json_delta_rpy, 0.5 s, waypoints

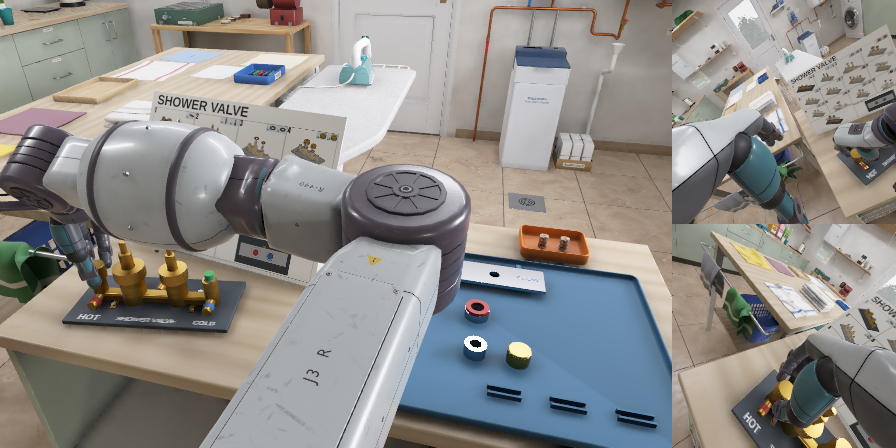R 724 191 73, 0 -2 -100, 89 45 -1, 30, tips 20 33 153, 34 83 155, 9 83 154. L 673 348 315, 0 0 -100, -100 0 0, 119, tips 21 14 152, 30 -130 154, 6 -130 154. Camera 165 -341 547, 84 19 -51, 22 -98 -1

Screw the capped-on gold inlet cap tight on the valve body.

{"right": {"position": {"x": 1.6, "y": 0.6, "z": 1.6}, "rotation": {"roll": 0.9, "pitch": -0.2, "yaw": 29.6}, "thumb": {"thumb_x": 0.1, "thumb_y": -0.2, "thumb_z": 0.0}, "index": {"index_x": 0.0, "index_y": 0.1, "index_z": 0.0}, "middle": {"middle_x": 0.0, "middle_y": -0.7, "middle_z": 1.0}}, "left": {"position": {"x": -0.2, "y": 1.3, "z": -0.2}}}
